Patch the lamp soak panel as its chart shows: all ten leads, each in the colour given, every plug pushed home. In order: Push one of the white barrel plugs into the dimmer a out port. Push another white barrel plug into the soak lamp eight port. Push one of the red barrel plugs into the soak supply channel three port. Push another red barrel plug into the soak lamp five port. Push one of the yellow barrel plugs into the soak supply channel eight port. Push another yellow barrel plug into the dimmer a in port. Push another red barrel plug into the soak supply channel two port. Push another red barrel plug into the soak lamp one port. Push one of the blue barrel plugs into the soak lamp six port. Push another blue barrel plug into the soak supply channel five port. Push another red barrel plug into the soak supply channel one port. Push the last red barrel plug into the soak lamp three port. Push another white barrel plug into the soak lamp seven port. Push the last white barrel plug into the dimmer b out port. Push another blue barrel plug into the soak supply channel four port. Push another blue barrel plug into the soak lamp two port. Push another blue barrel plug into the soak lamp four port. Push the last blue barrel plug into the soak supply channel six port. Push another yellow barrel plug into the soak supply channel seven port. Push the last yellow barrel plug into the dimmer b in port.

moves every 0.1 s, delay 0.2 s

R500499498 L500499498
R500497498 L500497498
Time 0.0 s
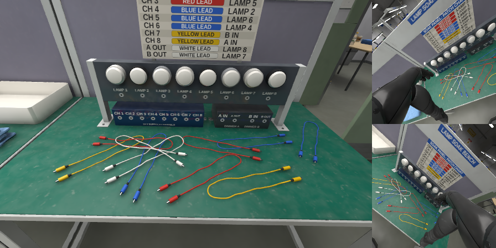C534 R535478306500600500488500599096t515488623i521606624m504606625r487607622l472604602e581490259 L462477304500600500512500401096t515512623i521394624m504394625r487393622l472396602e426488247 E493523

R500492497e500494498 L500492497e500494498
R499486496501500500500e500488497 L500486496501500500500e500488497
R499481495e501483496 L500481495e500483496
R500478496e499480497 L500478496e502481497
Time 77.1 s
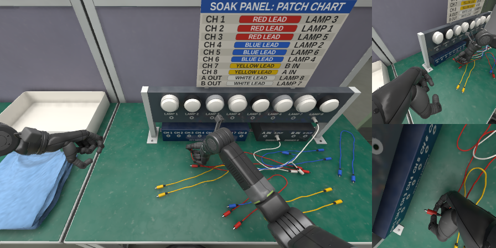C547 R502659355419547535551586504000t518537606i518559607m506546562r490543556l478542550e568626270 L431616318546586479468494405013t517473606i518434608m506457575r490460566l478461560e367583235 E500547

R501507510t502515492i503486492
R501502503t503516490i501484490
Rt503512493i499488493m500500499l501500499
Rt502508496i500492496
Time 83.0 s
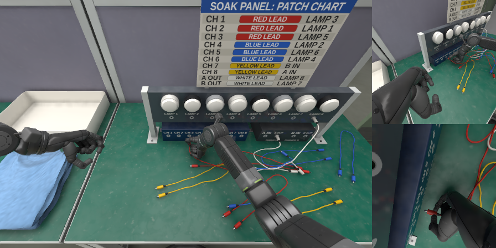C547 R501664367421545541547588492000t517537606i518559607m506545562r490543556l478542551e560623276 L431616318546586479468494405013t517473606i518434608m506457575r490460566l478461560e368583235 E500547

R501498505
R501497505
R500498504
R500498504t503511495i502490495m500500501
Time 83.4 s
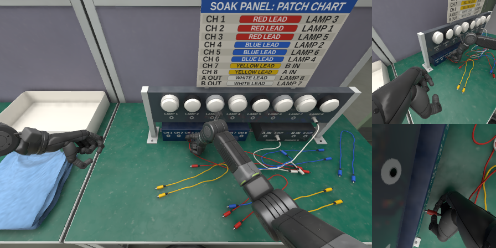C547 R501663370421546541547588492000t516537606i518559607m506545562r490543556l478542551e558621280 L431616318546586479468494405013t517473606i518434608m506457575r490460566l478461560e368583235 E500547

Rt503513493i502488493
R501498503t503514492i503486492
Rt504516491i504484491
Rt504518489i504483489
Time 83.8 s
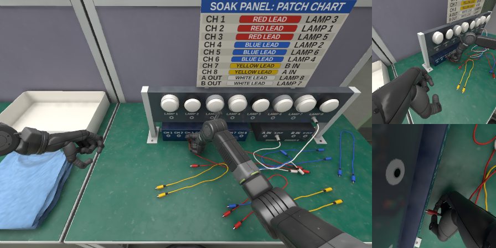C547 R501663371421546541547588492000t516538605i518559607m506545563r490543556l478542551e558620281 L431616318546586479468494405013t517473606i518434608m506457575r490460566l478461560e368583236 E500547

Ri504482489
Rt504518489
R500497503499503500500
R499496504498505500500
R500496506498504500500
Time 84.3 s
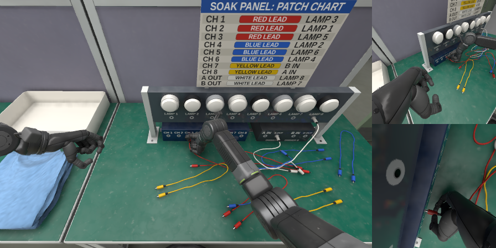C547 R501663371421546541547588492000t516538605i518558607m506546563r490543556l478542551e558620281 L431616318546586479468494405013t517473606i518434608m506457575r490460566l478461560e368583236 E500547

R500496507
R501497508
R500496509
R500496511
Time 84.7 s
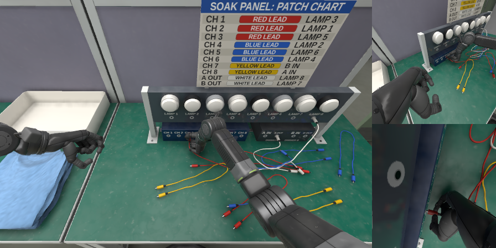C547 R501663372423547543547588487000t515538605i518559607m506546563r490543556l478542551e556620282 L431616318546586479468494405013t517473606i518434608m506457575r490460566l478461560e368583236 E500547

R500496511
hold
hold
hold
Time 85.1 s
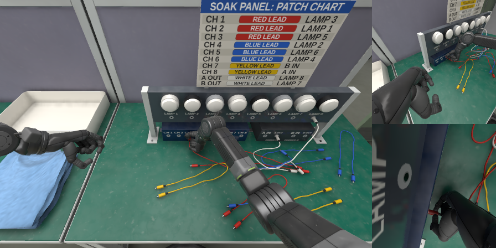C547 R501663374423547543546588487000t514539604i518559607m506546563r490543556l478542551e555618284 L431616318546586479468494405013t517473606i518434608m506457575r490460566l478461560e368583236 E500547

R501498503t506515491i504484490m500499501r500500501
R501499499t505505498i502493496m500499505r500499502l501498503
Rt504494503i500504500m500500507r500499505l501498506
R501498498t502491502i499508501m500499509r500498505l501498507
R506495491t501490501i498508500m500499507r500499505
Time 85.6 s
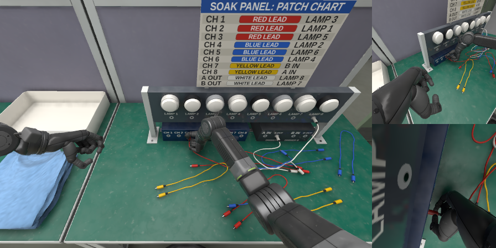C547 R501663373423547544546588487000t515538605i518559607m506545565r490543557l478541552e556619283 L431616318546586479468494405013t517473606i518434608m506457575r490460566l478461560e368583236 E500547

R513492480500499498500t500492501r500499504l501499503e517509487
R520486471499496495500t500497500i500501500r500500504e525510484
R522481467499492492500r500500504l500500501e527507487
R516480472499486489500r500499503
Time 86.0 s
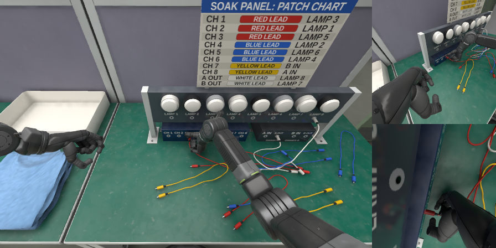C547 R503662369424548543547587488013t517528607i517567607m506543574r490541563l479539559e559621279 L432616318546586479468494405013t517473606i518434608m506457575r490460566l478461560e368583235 E500547

R509483480500479486500r500499501
R503486488501476486500r500500499
R502489490502475486500
R501490490504475486500
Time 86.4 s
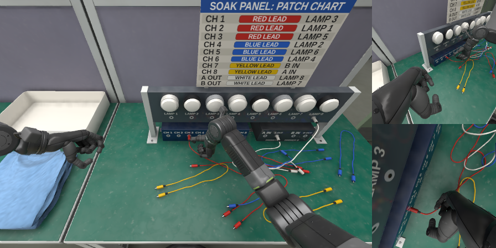C547 R509655359425557533559581494013t517527606i518567608m506543574r490540567l478539560e568622278 L431616318546586479468494405013t517473606i518434608m506457575r490460566l478461560e367583236 E500547

R501492490505475486500
R501494490506475488500
R501495491508475488500
R501497491509476489500e515492503
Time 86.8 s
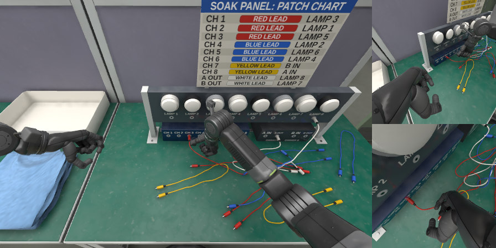C547 R510652353432573507572565524013t517527606i518567608m506543574r490540566l478539560e571617282 L431616318546586479468494405013t517473606i518434608m506457575r490460566l478461560e368583235 E500547

R500498491510476490500
R501499490511475492500
R501500490511475493500
R501500490512476494500
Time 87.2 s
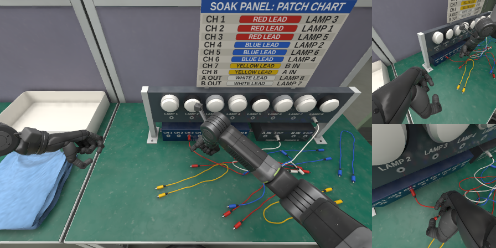C547 R511651349445583495567548556013t517527606i518567608m506543574r490540566l478539560e577615283 L431616318546586479468494405013t517473606i518434608m506457575r490460566l478461560e368583235 E500547

R500501490513476495500
R500503490513476496500
R500503491513475497500
R501504491514476499500e525495490
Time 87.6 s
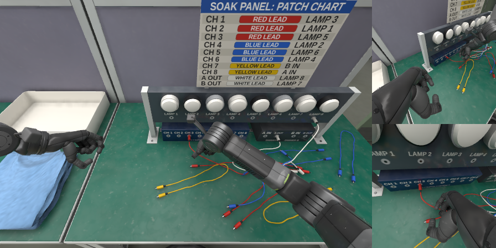C547 R511652345455589492546531583013t517527606i518567608m506543574r490540566l478539560e584614281 L431616318546586479468494405013t517473606i518434608m506457575r490460566l478461560e367583235 E500547

R501508490514476500500e525494488
R501516491513477501500
R500523492512479502500
R501526495507486502500
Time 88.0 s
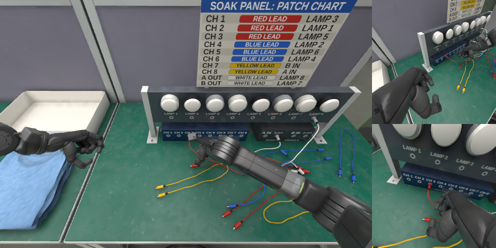C547 R511654342461592495515512598013t517527606i518567608m506543574r490540566l478539560e594612277 L431616318546586479468494405013t517473606i518434608m506457575r490460566l478461560e367583235 E500547

R501523497503493501500
R501513500501498501500
hold
hold
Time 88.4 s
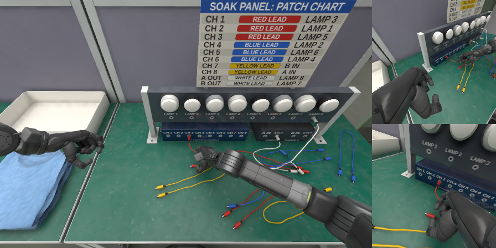C547 R511664340460592497493501600013t517527606i518567608m506543574r490540566l478539560e597612272 L431616318546586479468494405013t517473606i518434608m506457575r490460566l478461560e367583235 E500547

hold
hold
R502509504501498500500
R502517508501496500500
R501520508500495500500
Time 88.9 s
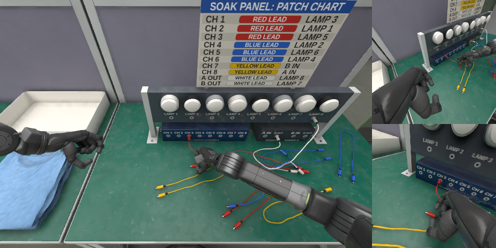C547 R511665340460591497493500600013t517527606i518567608m506543574r490540566l478539560e597613272 L431616318546586479468494405013t517473606i518434608m506457575r490460566l478461560e367583235 E500547

R501516505
R501513502500498500500
R501510500
hold
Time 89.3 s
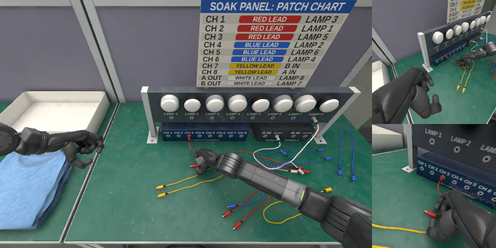C547 R511672342460592495488500599013t517527606i518567608m506543574r490540566l478539560e595613273 L431616318546586479468494405013t517473606i518434608m506457575r490460566l478461560e367583235 E500547

R501504500
hold
hold
Rt500502501i500498501
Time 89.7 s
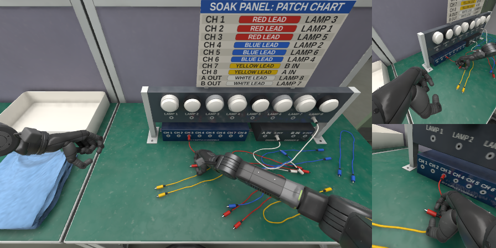C547 R511674343460591495487500599013t518527606i518567607m506543574r490540566l478539560e595614274 L431616318546586479468494405013t517473606i518434608m506457575r490460566l478461560e367583236 E500547

Rt499505501i500496501
Ri500495500
Rt499504500i500495500
R502504499i500495500
Ri500495500
Rt499502500i500495500
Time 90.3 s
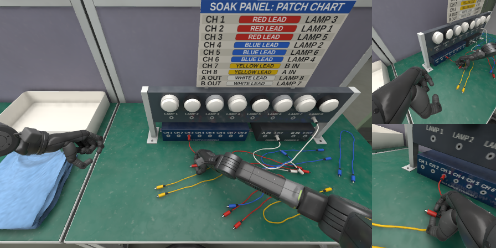C547 R511674343460591495487500599007t518531606i518562608m506543574r490540566l478539560e595614274 L431616318546586479468494405013t517473606i518434608m506457575r490460566l478461560e367583236 E500547

Rt499503500i500495500
Ri500500501
Rt500507497i501494497m500500499r500500499l501500499
Rt501515493i503486492m500500497r500500497l501500497
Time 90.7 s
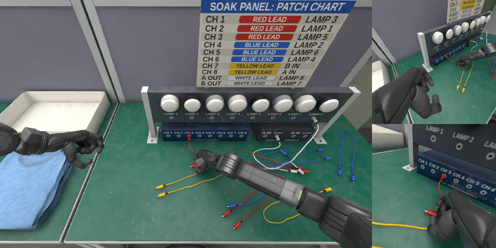C547 R511674343460591495487500599003t518532606i518557608m506543574r490540566l478539560e595614274 L431616318546586479468494405013t517473606i518434608m506457575r490460566l478461560e367583236 E500547

Rt502520488i504481487
R502502499i504482488m500500497r500500497l501500497
R502497499m500500497r500500497
R503491500499501500500t502520489m500500497l501500498
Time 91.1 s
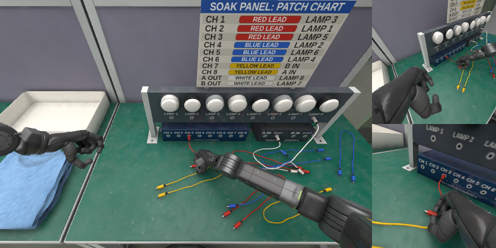C547 R511674343460591495487500599000t518534605i519556607m506543572r490540564l479539558e595614273 L431616318546586479468494405013t517473606i518434608m506457575r490460566l478461560e367583236 E500547

R505483501498503500500t502518490i504483489m500500497r500500497l500500498
R509477502497506500500t501514493i503486492m500500497l500500498e509491504
R516472503494512501500t501509495i502490495m500500497r500501497l500500498
R523470505490517501500t501509496m500500497r500501497l500501498
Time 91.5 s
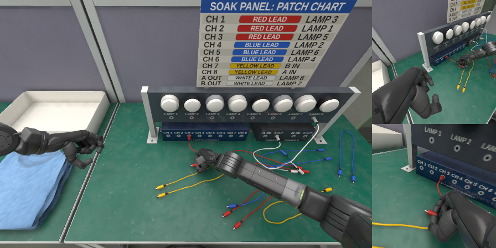C547 R512671343460592494488501599000t518535606i519556607m506543568r490540561l479539555e596613273 L431616318546586479468494405013t517473606i518434608m506457575r490460566l478461560e367583235 E500547

R528473506487521501500t501511495i502489494m500500497
R531478507486523502500t501513494i502487493m500501498r500501498l500501499
R532482507486524504500t502515492i503486492l500501499
R531485507487524505500t502517490i502484490m500501499r500501499l500501499
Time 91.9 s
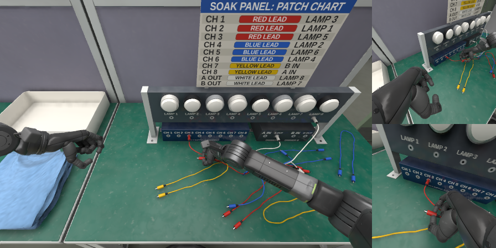C547 R519660344458590492510513599000t518535606i519556608m506544564r490541557l479540552e600609274 L431616318546586479468494405013t517473606i518434608m506457575r490460566l478461560e367583235 E500547

R530488506488523505500i502485490r499501499l500501499
R531489506488524506500t502512494i503489494m500501499l500501499
R531490506488524507500t501510495i501491495r500501499e509493498
R531492506489523508500e510493497
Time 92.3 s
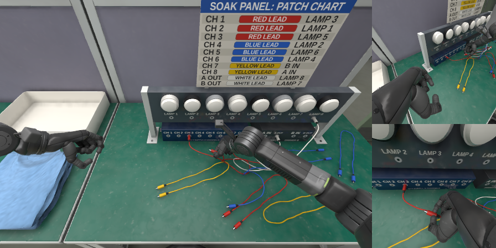C547 R530654347450586492537530588000t517535606i519555608m506545563r490542556l478541551e603607274 L431616318546586479468494405013t517473606i518434608m506457575r490460566l478461560e367583235 E500547

R530492507490523509500r500501500
R530493506491523510500
R530491507492524511500
R530491506493524511500
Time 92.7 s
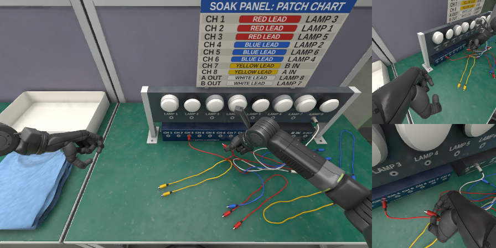C547 R543650350438578498561550562001t517534606i519555608m506546562r490543555l478542550e607604272 L431616318546586479468494405013t517473606i518434608m506457575r490460566l478461560e367583235 E500547

R530491506494523511500
R530491506495523512500
R530489507496523513500
R530488509497524513500
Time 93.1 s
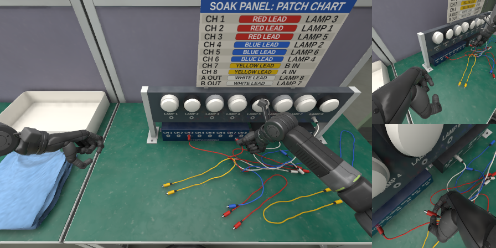C547 R555646353428568514568565533001t517534606i519555608m506546562r490543556l478542550e610604269 L431616318546586479468494405013t517473606i518434608m506457575r490460566l478461560e367583235 E500547

R527487513498522512500
R524488518499519511500
R517490521499514508500e499497507
R509493519500507504500t502510495i502490494m500500501l500500501
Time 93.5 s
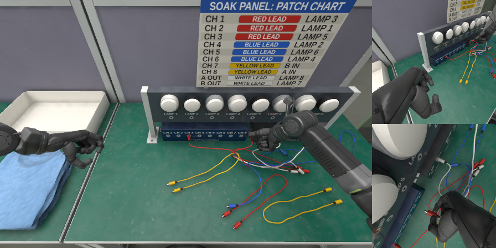C547 R566641358425556535562578508001t517534606i519555608m506546562r490543556l478542550e613603265 L431616318546586479468494405013t517473606i518434608m506457575r490460566l478461560e367583235 E500547

R503496512500503501500
hold
Rt501510495l501500500
hold
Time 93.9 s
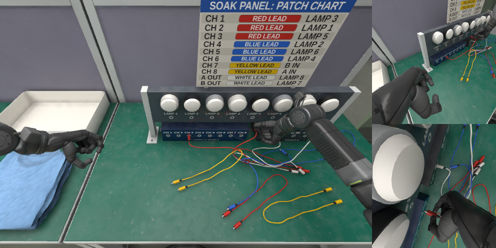C547 R571638366426550545556583500001t518534606i519555608m506545563r490543556l478542551e612602268 L431616318546586479468494405013t517473606i518434608m506457575r490460566l478461560e367583235 E500547

hold
hold
hold
hold
R502499508496496500500
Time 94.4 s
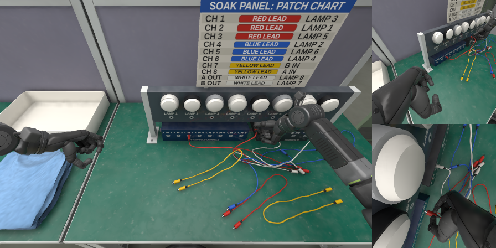C547 R571638366426550545556583500001t518534606i519555608m506545563r490543556l478542551e611602268 L431616318546586479468494405013t517473606i518434608m506457575r490460566l478461560e367583235 E500547

R503499516492493500500
R502498519493495500500t501511494i502489493
R501499517497498500500t501510495i502490494
R500499513
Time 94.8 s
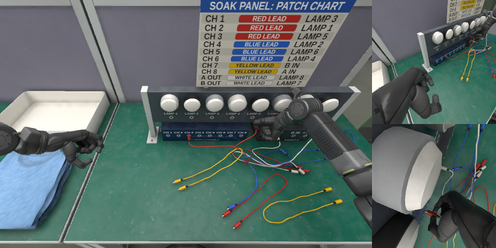C547 R572638370424553537556583498001t518534606i519555608m506546563r490543556l478542551e609601274 L431616318546586479468494405013t517473606i518434608m506457575r490460566l478461560e367583235 E500547

R501498508
R501497505501502500500
R501498504503504500500
R501498504504506500500
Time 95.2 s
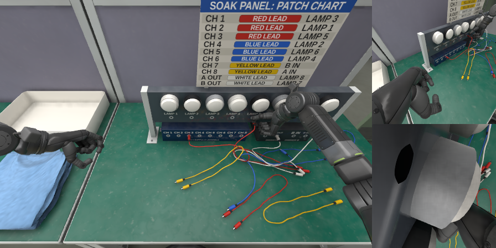C547 R572638374424553536556583497001t517534606i519555608m506546563r490543556l478542551e605599279 L431616318546586479468494405013t517473606i518434608m506457575r490460566l478461560e367583235 E500547

R501498504505507500500t502511494i502489493
Rt503513493i503487492
Rt503515492i501485490
R501496502t504517490i500483487
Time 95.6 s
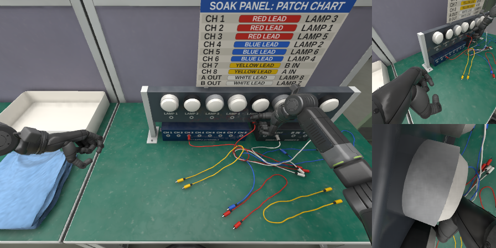C547 R572638376427552544556583496001t517535606i522556609m506546563r490543556l478542551e605600279 L431616318546586479468494405013t517473606i518434608m506457575r490460566l478461560e367583236 E500547

Rt505519489i504482486
Rt505520488i504480485
R501498501500501500500
R501498502501504500500
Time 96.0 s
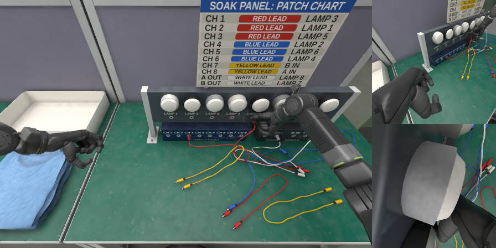C547 R572638376427551545556583497001t516535606i518556609m506546563r490543556l478542551e605601278 L431616318546586479468494405013t517473606i518434608m506457575r490460566l478461560e367583235 E500547

R501497503502506500500
R502497505501505500500
R502497507
R502497508
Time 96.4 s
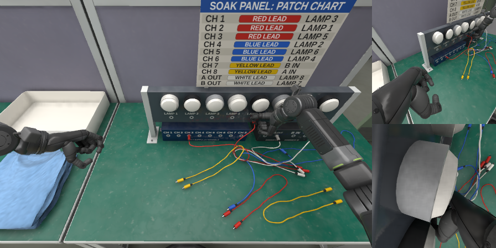C547 R572637377429551549556583495001t516535606i518556609m506546563r490543556l478542551e606601277 L431616318546586479468494405013t517473606i518434608m506457575r490460566l478461560e367583236 E500547

R502497509501501500500
R502496510
R502496511
hold
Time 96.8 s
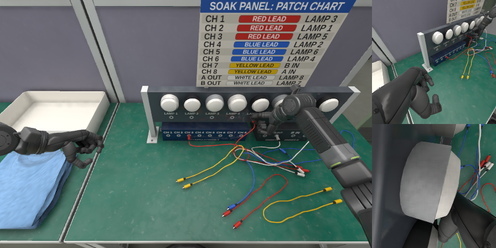C547 R572637378430551550556583493001t515535606i518556609m506546563r490543556l478542551e605601279 L431616318546586479468494405013t517473606i518434608m506457575r490460566l478461560e367583236 E500547

hold
hold
hold
hold
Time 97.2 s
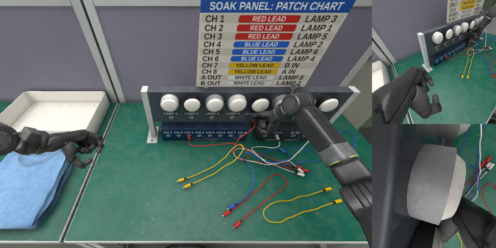C547 R572637379430551550556583493000t515535606i518556609m506546563r490543556l478542551e604601280 L431616318546586479468494405013t517473606i518434608m506457575r490460566l478461560e367583236 E500547

R501498503t503511494i503489493
R501499499t501500500i500499500
R501499499t499499500i497500500
R501498497t500498500i494501499
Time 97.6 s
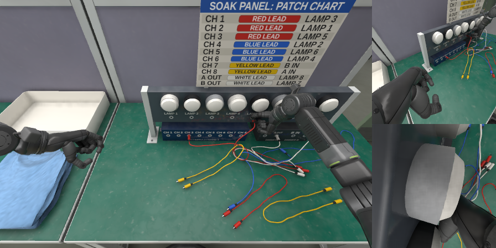C547 R572637379430551550556583493001t515535606i524557610m506546563r490543556l478542551e604601279 L431616318546586479468494405013t517473606i518434608m506457575r490460566l478461560e367583236 E500547

R505495490t500497500i498502499
R510491481500499499500t500497500i499503499
R513487471500496496500t501492500i499510499m500499504r500498504l500498503
R511486465500492493500t501494500i499508499m500498507r500499503l500499503e525489477
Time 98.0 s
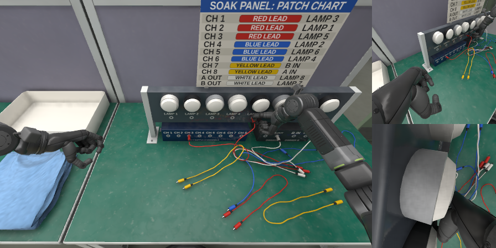C547 R573637377430551551556583494004t515533606i518558609m506546563r490543556l478542551e606601276 L431616318546586479468494405013t517473606i518434608m506457575r490460566l478461560e367583235 E500547

R498492467500486491500t502497500m500498507r500498507l501498505
R483500472500479489500m500500506r500500504l500499503
R473506477500476489500m500500504r500500504l500500503
R470507481502475489500m500500503r500500502l500500503
